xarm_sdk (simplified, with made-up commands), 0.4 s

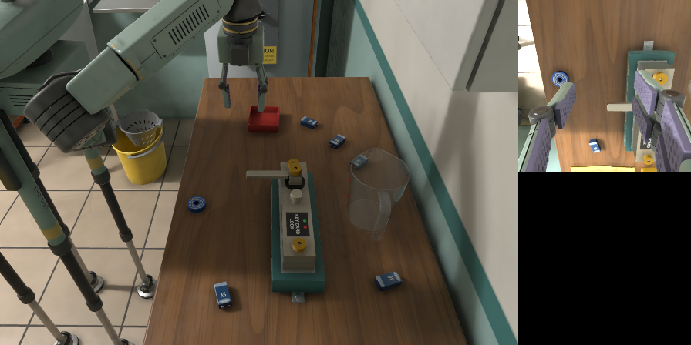R 619 -41 252, 0 0 -100, 100 6 0, 58. Base. Camera 730 -742 702, -9 73 -68, 99 10 -2
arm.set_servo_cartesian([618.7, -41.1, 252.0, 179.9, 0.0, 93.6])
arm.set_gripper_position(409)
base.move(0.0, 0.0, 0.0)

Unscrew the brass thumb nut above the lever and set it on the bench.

arm.set_servo_cartesian([642.0, -61.3, 241.4, 180.2, -0.1, 45.7])
arm.set_gripper_position(252)
